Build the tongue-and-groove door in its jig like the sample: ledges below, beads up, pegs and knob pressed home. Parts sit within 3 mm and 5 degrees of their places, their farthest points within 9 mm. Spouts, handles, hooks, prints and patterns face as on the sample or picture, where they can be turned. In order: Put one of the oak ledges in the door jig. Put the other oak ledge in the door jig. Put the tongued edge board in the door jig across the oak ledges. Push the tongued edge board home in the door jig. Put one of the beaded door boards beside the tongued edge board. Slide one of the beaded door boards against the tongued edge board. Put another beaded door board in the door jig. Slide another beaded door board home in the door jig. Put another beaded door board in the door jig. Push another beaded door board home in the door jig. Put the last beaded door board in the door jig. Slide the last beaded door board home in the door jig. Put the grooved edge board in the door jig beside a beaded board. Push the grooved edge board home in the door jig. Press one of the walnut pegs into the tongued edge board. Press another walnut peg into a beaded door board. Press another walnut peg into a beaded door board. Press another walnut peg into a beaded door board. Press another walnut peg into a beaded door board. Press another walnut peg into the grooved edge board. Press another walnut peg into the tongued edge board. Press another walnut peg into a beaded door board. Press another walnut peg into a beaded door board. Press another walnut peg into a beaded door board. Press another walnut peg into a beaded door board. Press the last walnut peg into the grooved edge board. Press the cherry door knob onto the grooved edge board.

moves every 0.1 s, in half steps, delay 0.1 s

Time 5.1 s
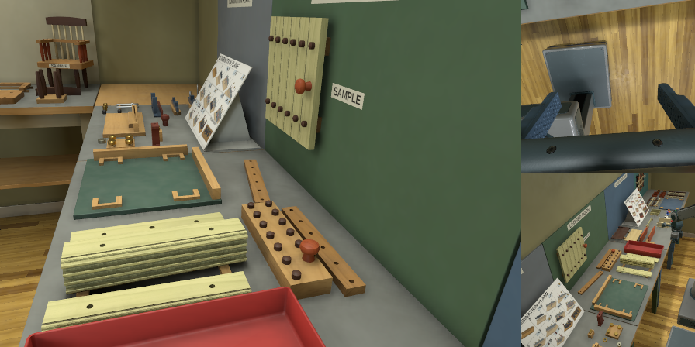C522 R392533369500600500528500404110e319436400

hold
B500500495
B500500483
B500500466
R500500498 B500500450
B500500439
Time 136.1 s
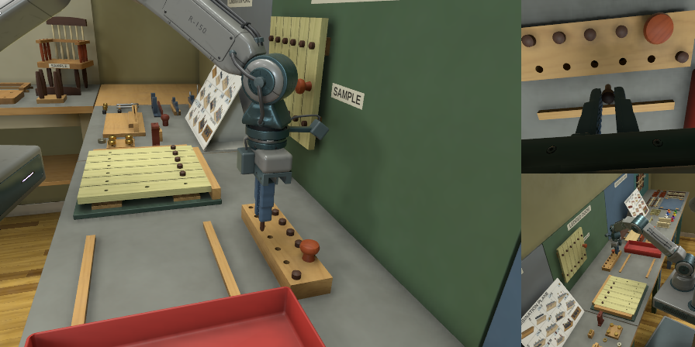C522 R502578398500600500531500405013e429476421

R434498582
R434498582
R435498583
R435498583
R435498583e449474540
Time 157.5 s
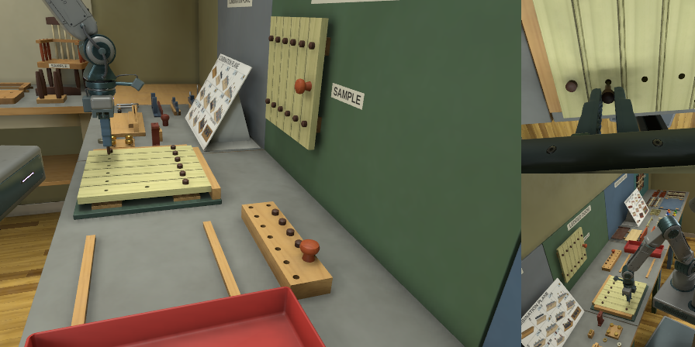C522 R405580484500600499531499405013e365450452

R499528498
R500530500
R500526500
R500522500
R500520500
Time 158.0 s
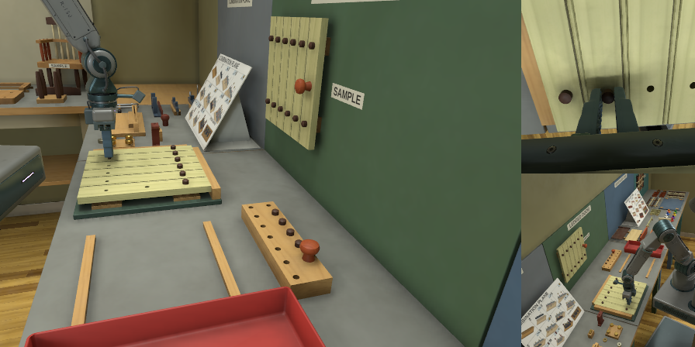C522 R405586484500600499531499405013e368453456

R501520502
hold
hold
hold
R500506500
R500500500
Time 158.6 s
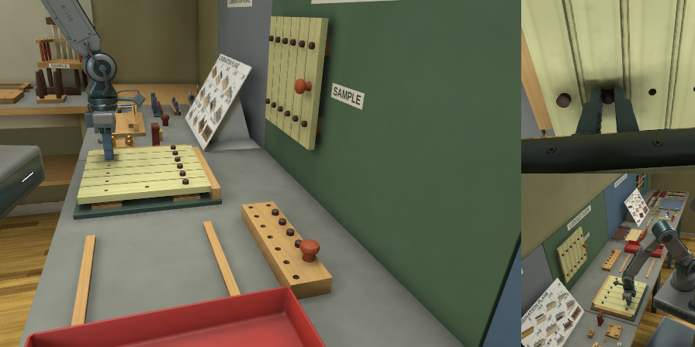C522 R405588484500600499531499405013e368453457

R500498500
R500498500500500500512
hold
hold
hold
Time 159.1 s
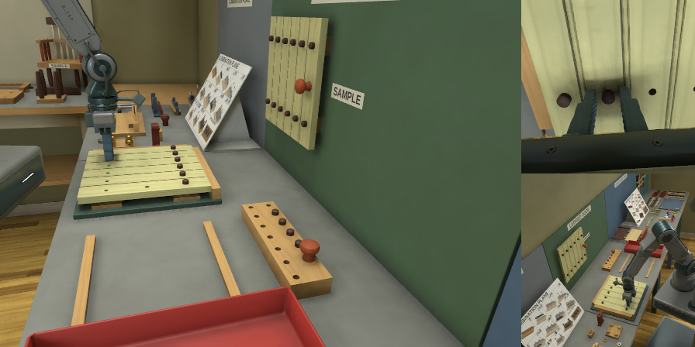C522 R405587484500600499531499405025e368453457

R500496500
R500478500
R507460496
R534456480e496482472
R564466461e518488476
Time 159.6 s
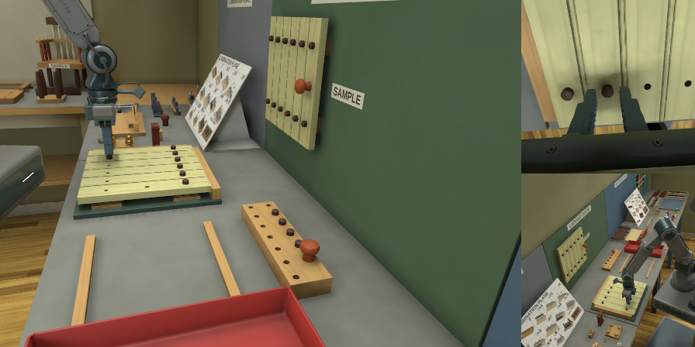C522 R407581482500600499532499405025e366450452

R587484450e541498484
R597498445
R598506443
R600506442
R600506442
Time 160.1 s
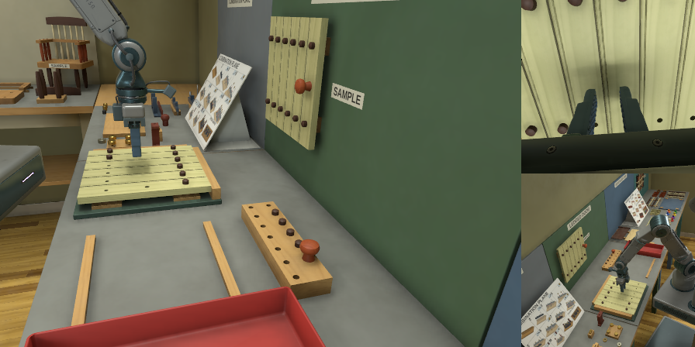C522 R432579468500600499532500405025e381452449

R598506443
R598506444
R600506442
R600506442e562530492
R598506443
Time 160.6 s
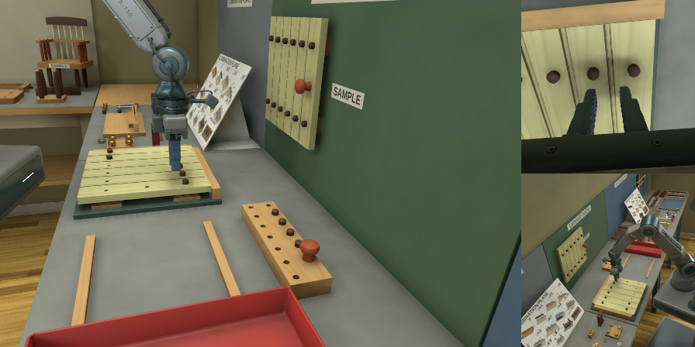C522 R456581454499600499531500405025e395457447

R598504444
R600504442
R598506443
R598506443
R598506443
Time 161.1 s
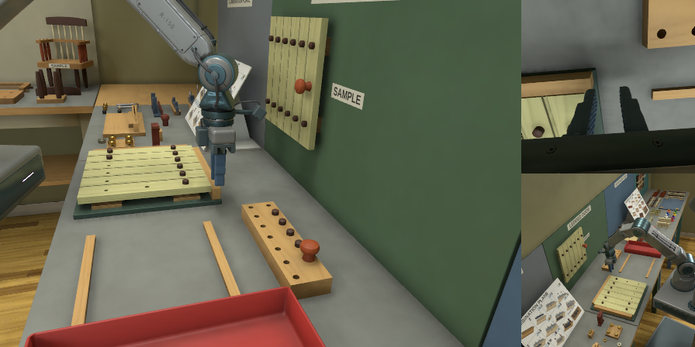C522 R482582440499600500532500405025e413467442

R598504443
R595504446
R587504450499502498500e552558472
R567504460e539548478
R545504475499500498500
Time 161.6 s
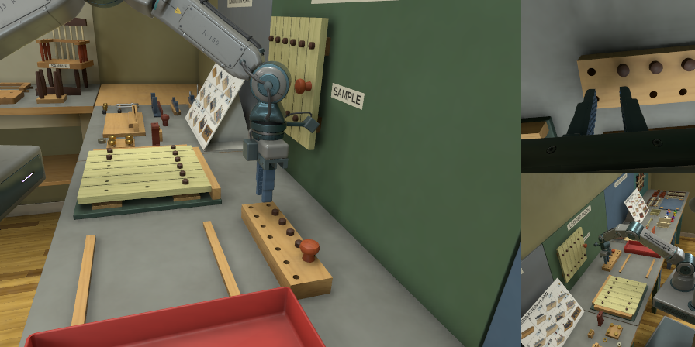C522 R507584426499600499531500405025e429481434

R521502488
R507500496
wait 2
R500500500
R500502500
R500514500
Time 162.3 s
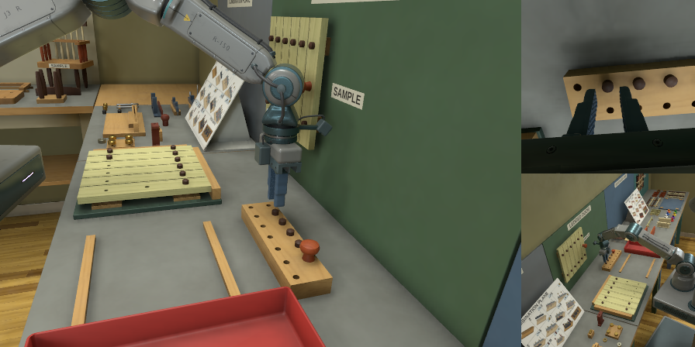C522 R511584423500600499531499405025e433486431

R500526500
R500532500
R500526500
R500516500
hold
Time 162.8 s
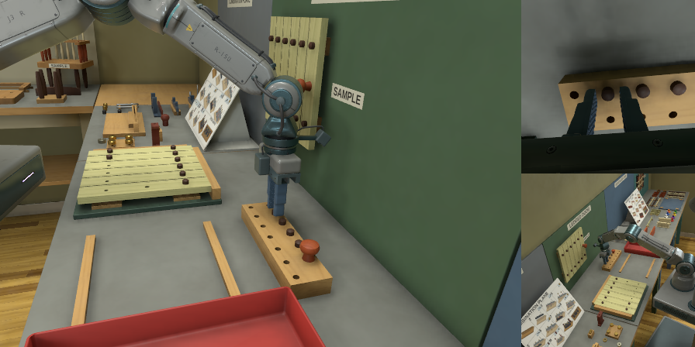C522 R511590423500600499531499405025e434489431

hold
R500498500500500500475
hold
R500500500
hold
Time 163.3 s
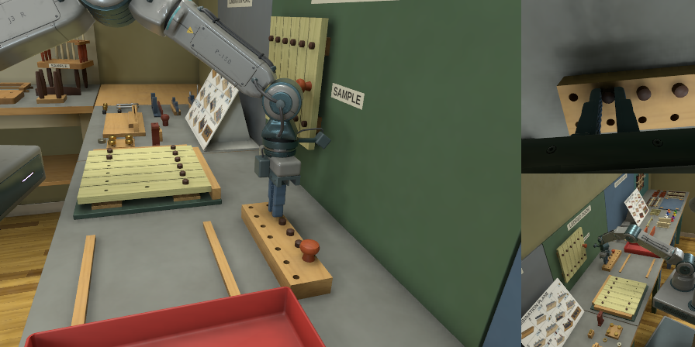C522 R511591423500600499531499405013e435489431

R500498500
R500488500
R500476500
R500464500
R498454501
R489438505
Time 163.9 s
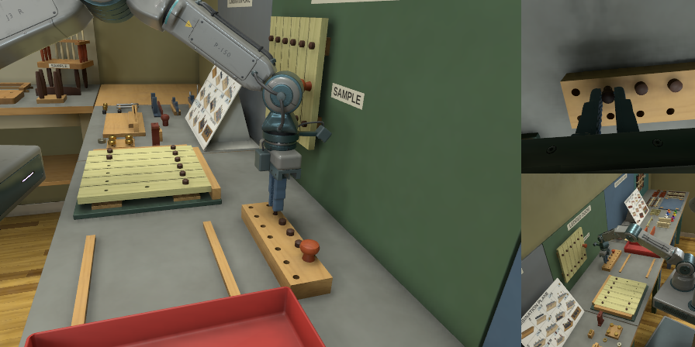C522 R511585423500600499531499405013e433486431

R472432512
R441452527
R414482540e439438534
R400500550
R400502550
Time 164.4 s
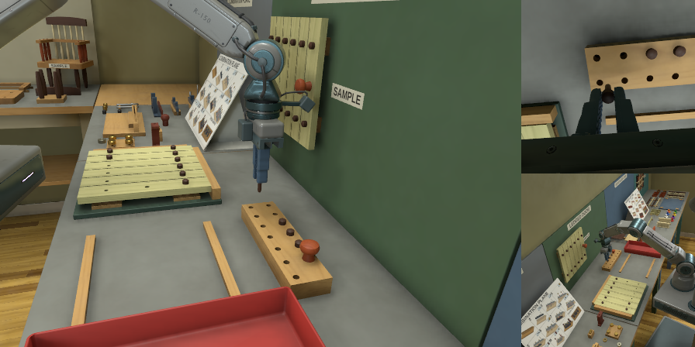C522 R497574430500600499531499405013e419470437

R399502548
R399502548
R397504548
R399504548
R399502548e436466516
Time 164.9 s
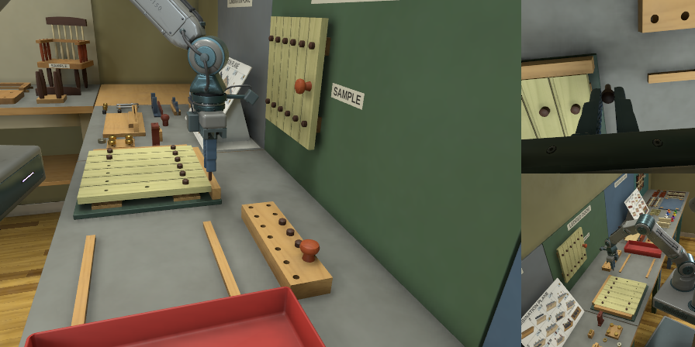C522 R473575441500600499531499405013e405460441

R400502550e435470514
R400504550e436472510
R399504548e439474505
R399502548e438476503
R399502548e440478501
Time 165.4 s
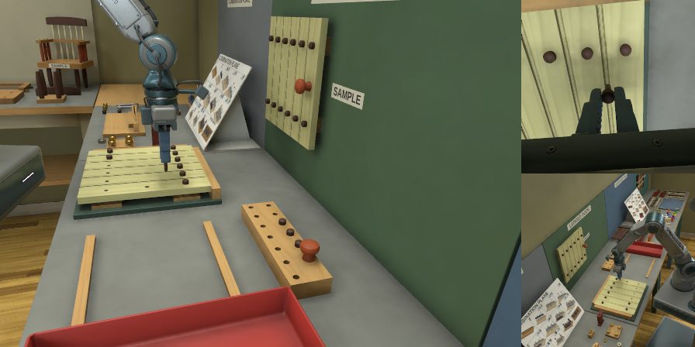C522 R443575455500600499531499405013e384450444

R399502548e442480500
R399502548e444484500
R403502547e448486500
R410502543e452490501
R431502535e465494500
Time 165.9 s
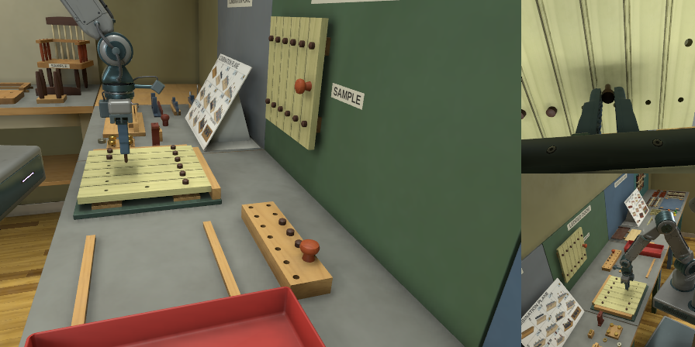C522 R419576467501600499531499405013e372446444

R453502524e477496498
R478500511e489498499
R492500502e496498501
hold
hold
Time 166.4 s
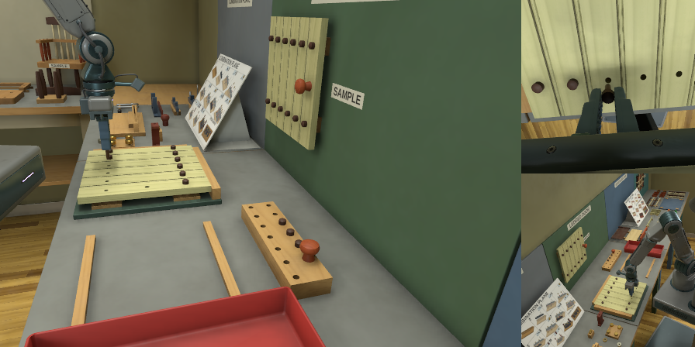C522 R408576472500600499531499405013e366445444

R502512499
R502524499
R502530499
R500528500
R500528500502500499500
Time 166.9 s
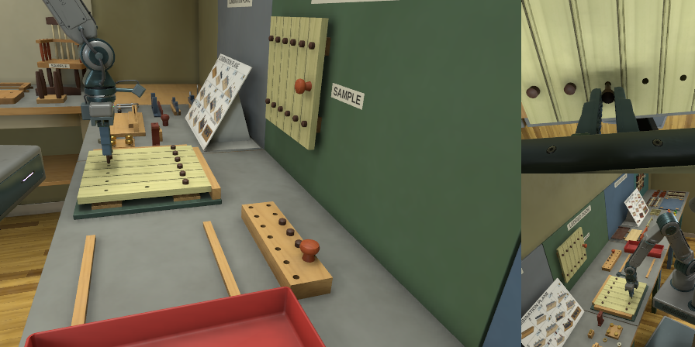C522 R408581472500600499531499405013e369448448

R500530500
R500526500
R500522500
R500524500
R500524500
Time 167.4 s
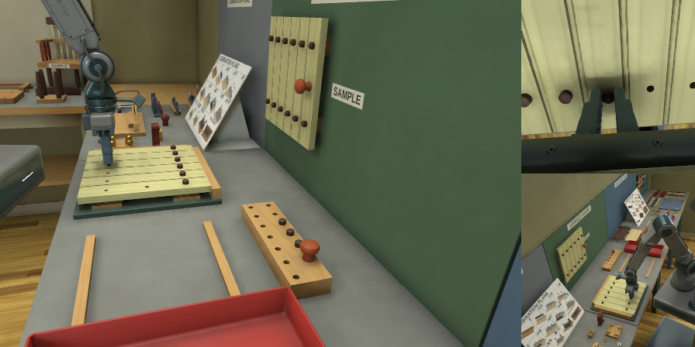C522 R408586472501600500531499405013e372450451

R500516500
hold
hold
hold
R500506500
R500500500
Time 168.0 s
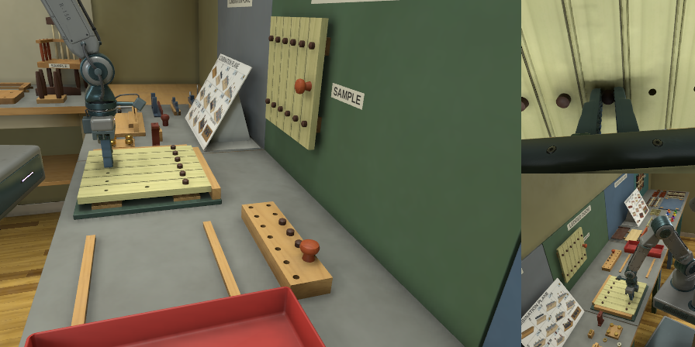C522 R409588472501600500531499405013e373451451

R500498500
R500498500501500502512
hold
R500498500500500500500
hold
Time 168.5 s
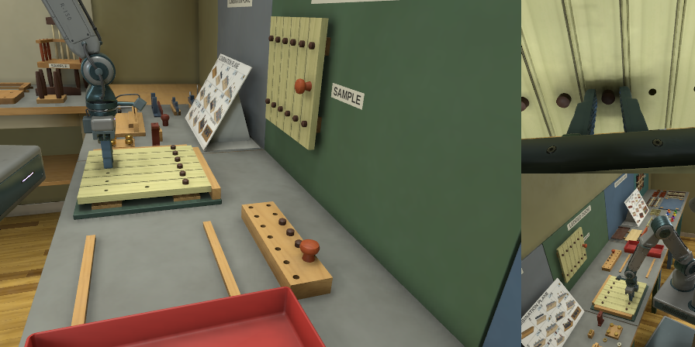C522 R409587472500600500531500405025e373451451

R499496498
R501480498
R507462496
R532456482
R563464465e512490476
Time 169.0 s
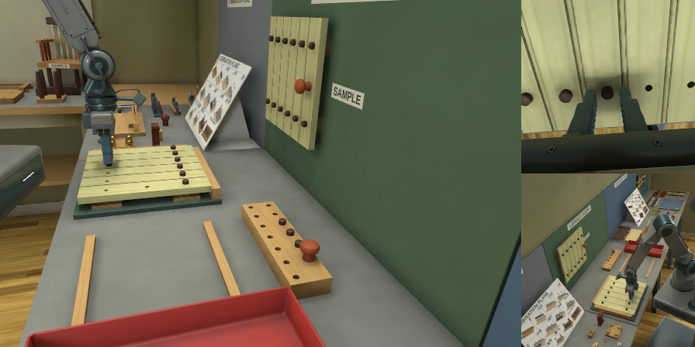C522 R410582471500600500531500405025e371447446

R586482452e534502488
R595498448
R600506444
R600508444
R598506444
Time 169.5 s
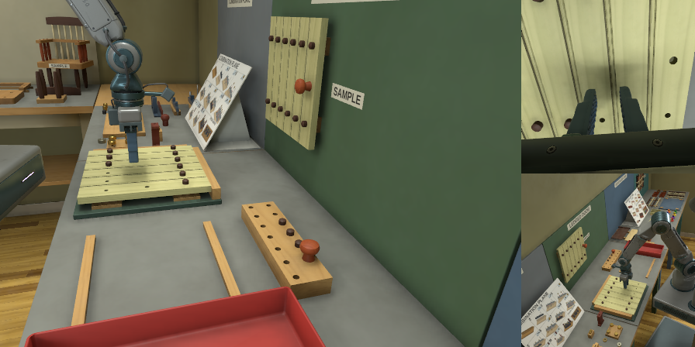C522 R431579460500600500531500405025e381449444

R597506445
R598506444
R599506446
R599504446
R598504444e562538490
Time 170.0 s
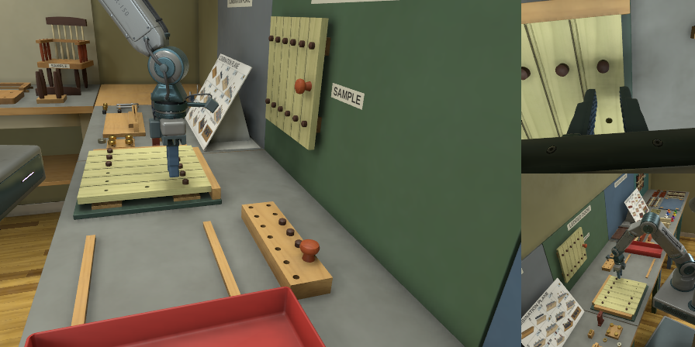C522 R460581444499600500531500405025e402458441

R598506444499500498500
R599506446
R598506444
R598506444
R597506445
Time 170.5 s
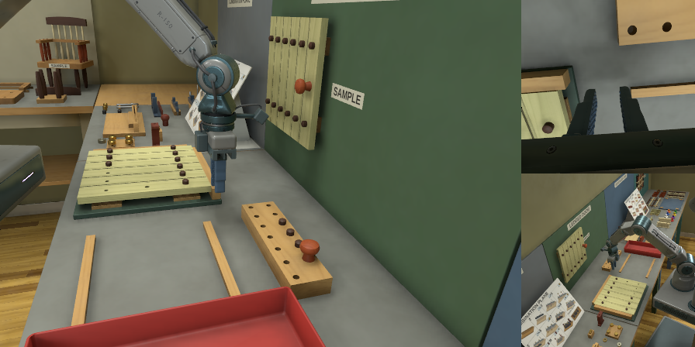C522 R486583429500600500531500405025e419470435

R597504445
R593504448
R586506452
R566504462
R545502475
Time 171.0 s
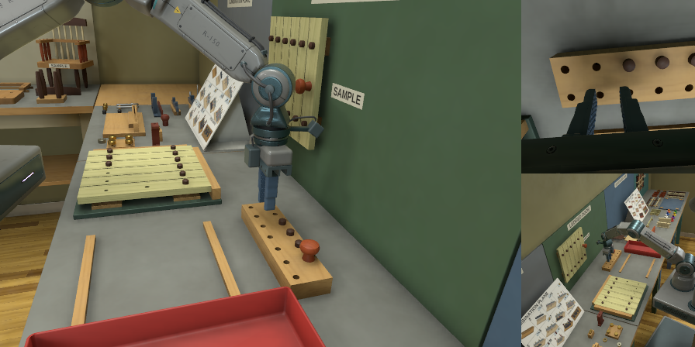C522 R510584416499600500531500405025e434486426

R523500487
hold
hold
hold
hold
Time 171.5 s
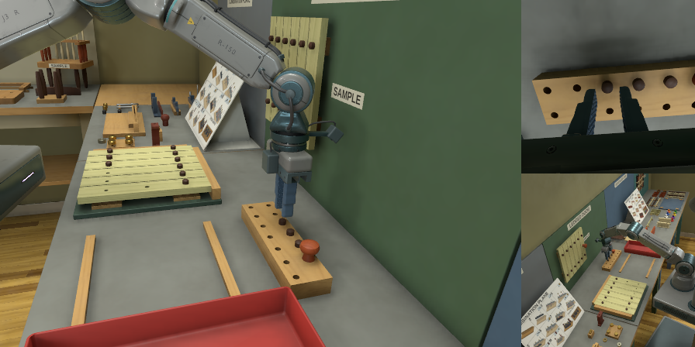C522 R515584414500600500531500405025e436488425

R501512502
R501526502
R501532502
R500528500
R500516500
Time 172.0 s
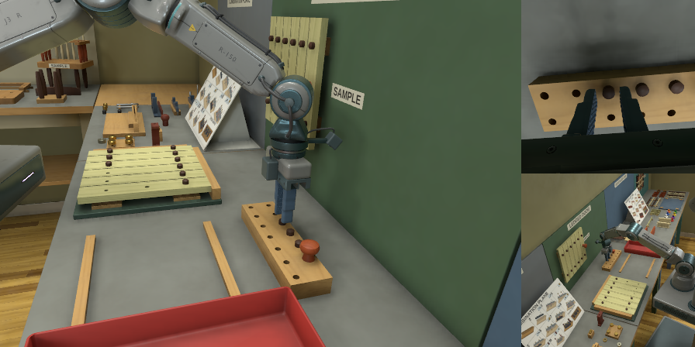C522 R515589414500600500531500405025e437490425

hold
hold
R500500500500500500475
hold
hold
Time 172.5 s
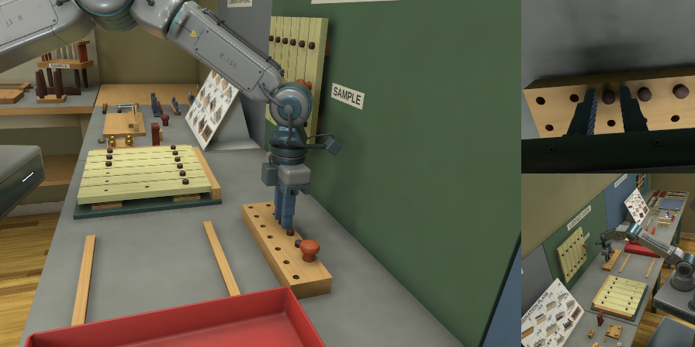C522 R515591414500600500531500405014e437491425

hold
R500498500
R500488500
R500474500
R498462501e490484507
R496456501
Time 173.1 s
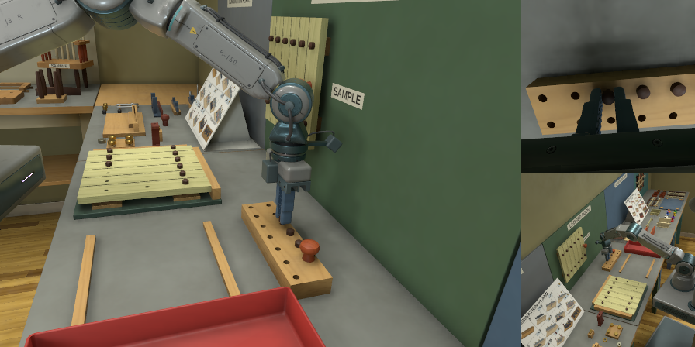C522 R515587414500600500531500405013e436489425

R479456508
R461458516
R434472530
R412490540
R401498545
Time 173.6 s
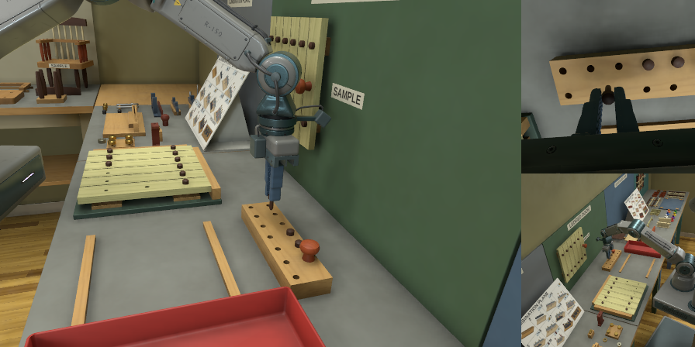C522 R507578418500600500531500405013e429479428

R401498545
R403498545
R403500545e437452528
R401498545
R401498545
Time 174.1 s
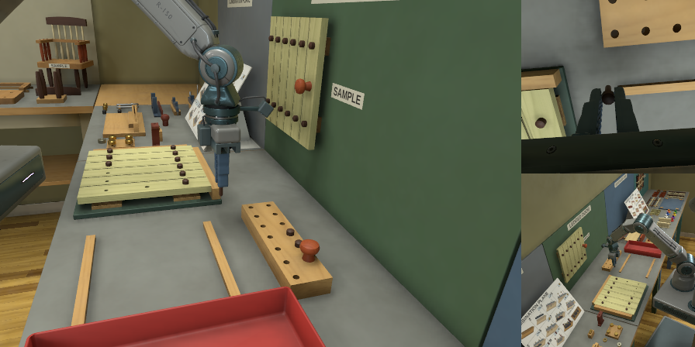C522 R481578429501600500531499405013e412463436

R403498545
R403498545
R403498545
R401498545
R401498545
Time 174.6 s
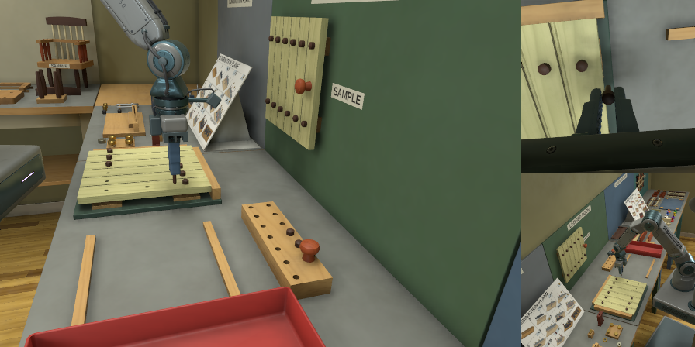C522 R452577442501600499531499405013e391451439

R403498545
R403500545
R403500545e438482503
R406498544
R416498539
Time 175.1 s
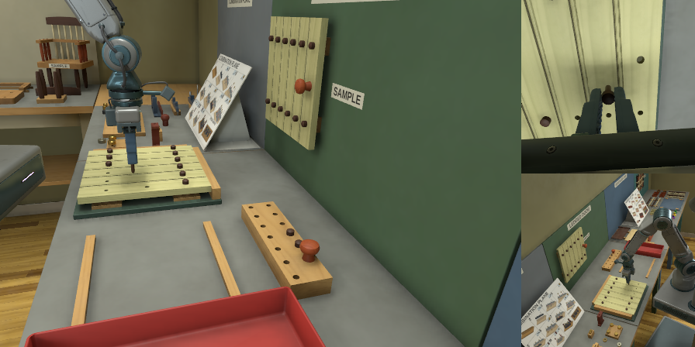C522 R428577453501600499531499405013e378446439

R436498529
R456498519
R476500511
R493500504
hold
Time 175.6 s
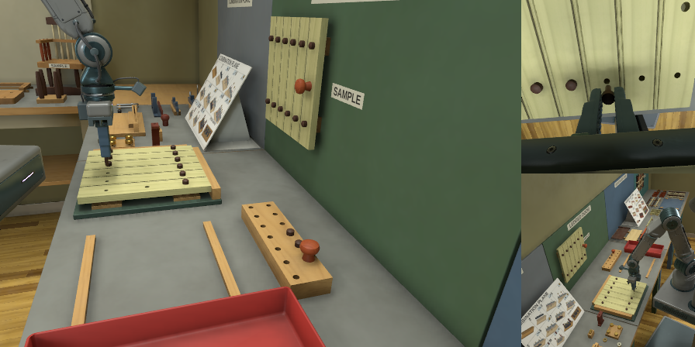C522 R412576460501600499531499405013e369444438

hold
R502512501
R502526501
R502530501
R500528500
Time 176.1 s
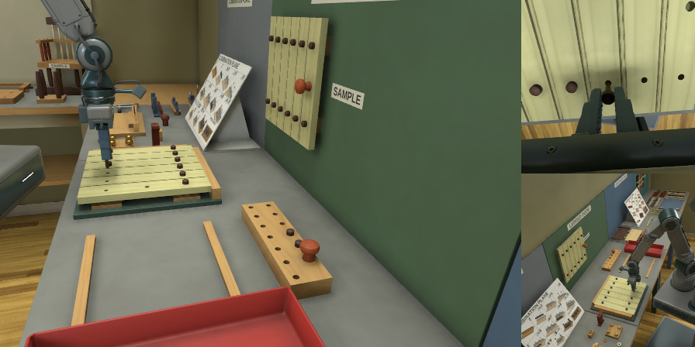C522 R413580460500600499531499405013e372445441

R499528498
R500530500
R500526500
R500520500
R500522500
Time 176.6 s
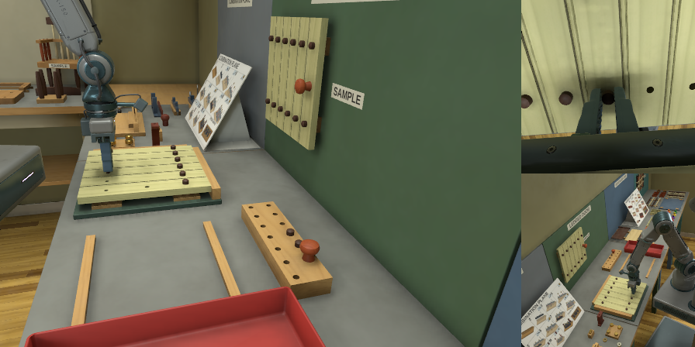C522 R413586460500600499531499405013e377448445

R500520500
R500514500
hold
hold
R500506500
R500498500
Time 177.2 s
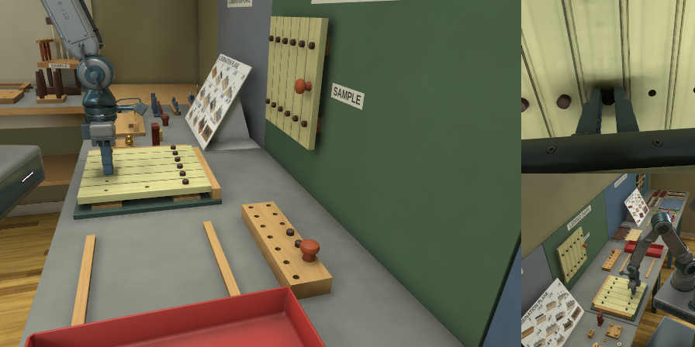C522 R413588460500600499531499405013e378449446

hold
R500498500501500502512
hold
R500498500500500500500
R500498500
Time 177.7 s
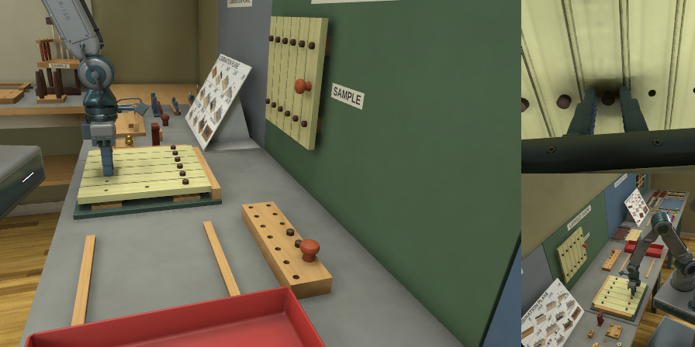C522 R413587460500600499531500405025e378449445

R500496500
R503482497
R510468493
R539474478
R572490462
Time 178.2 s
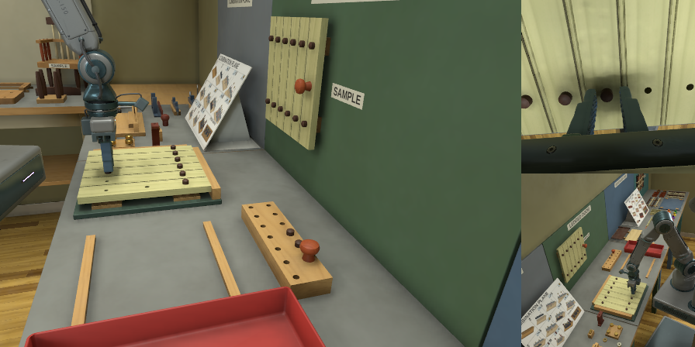C522 R414584459500600499531499405025e376447443

R592500452e551514496
R595502448e555518497
R595500448
R597502447
R597502447
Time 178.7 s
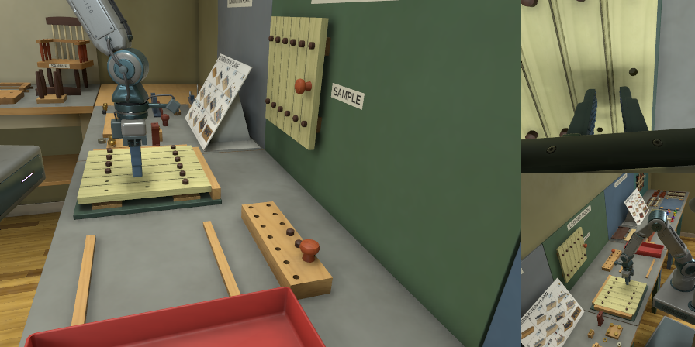C522 R436583448500600500531500405025e388450441

R595502448
R596500449
R595502448
R595502448
R595502448
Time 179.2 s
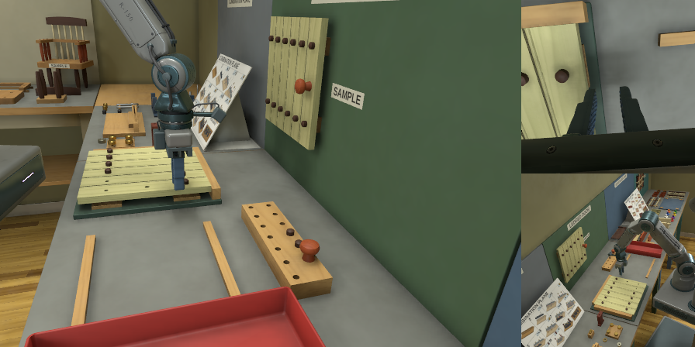C522 R464583433499600500531500405025e408459435

R595500448e557542488
R595500448e556546486
R596502449
R597502447499500498500
R597502447
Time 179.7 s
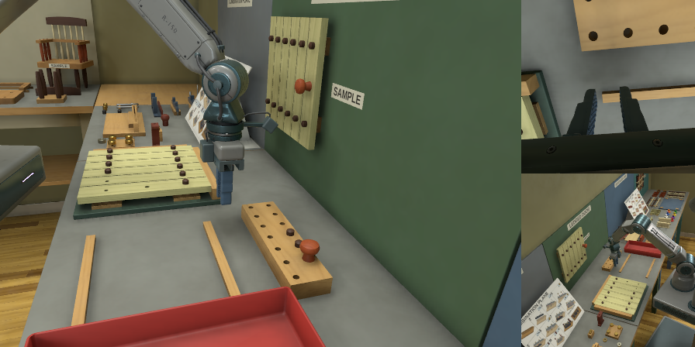C522 R487584421499600500531500405025e420469431

R594500450
R588502452
R583500455
R565500465
R543500477
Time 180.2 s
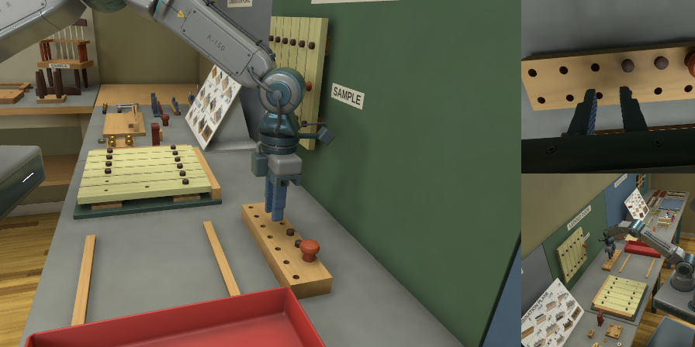C522 R514584407499600500531500405025e437488420

R522500489
R507500496
hold
hold
R500514500
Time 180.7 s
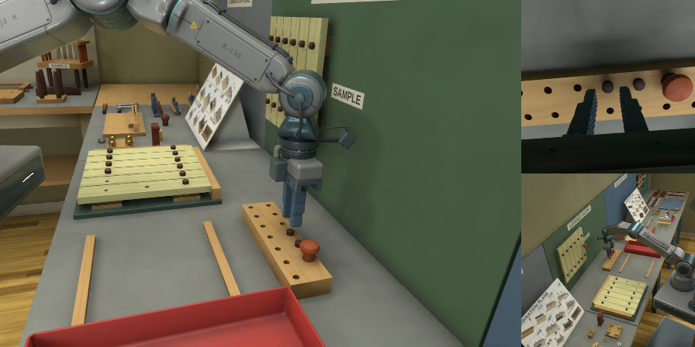C522 R518584404500600500531500405025e438491419

R501526502
R500532500
R500528500
R500516500
hold
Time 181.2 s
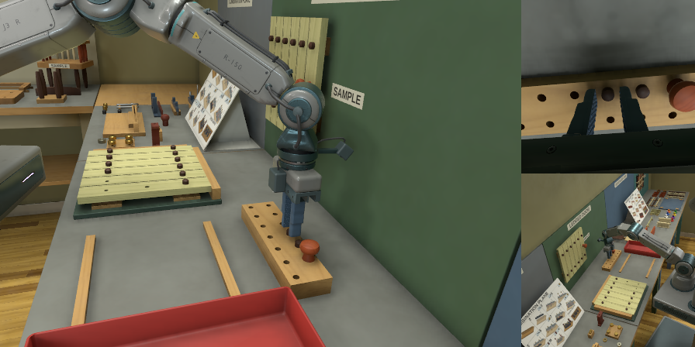C522 R518590404500600500531500405025e439493419

hold
R500500500500500500475
hold
hold
hold
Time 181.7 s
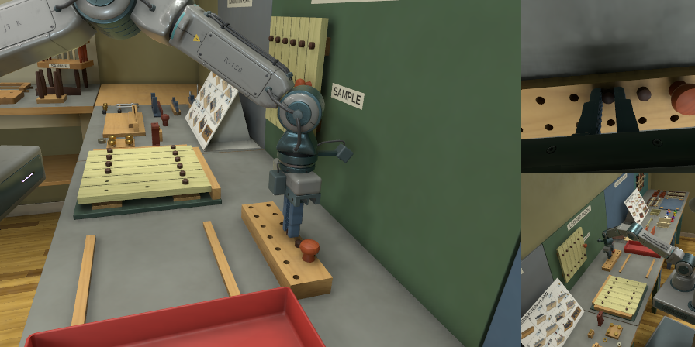C522 R518591405500600500531500405013e440494419

R500494500
R500482500
R500468500
R500458500
R488456503
R470456513
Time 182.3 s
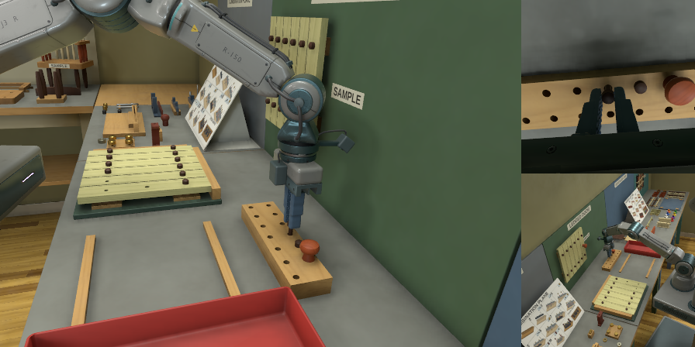C522 R518584405500600500531500405013e437489419

R447464524e461440530
R423482535
R408496541
R402498543
R400498543
